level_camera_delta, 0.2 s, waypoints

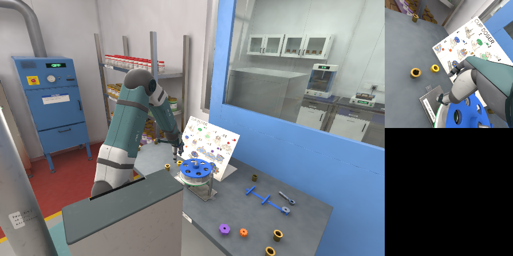R -56 594 918, 1 100 -1, 34 0 94, 38, tips 15 11 125, 15 83 126, 6 43 74. Base. Camera 729, 2 40 92, 100 -5 0

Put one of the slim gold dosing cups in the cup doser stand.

R454535533501489500496t500502500i500497500m500501500 B500500500
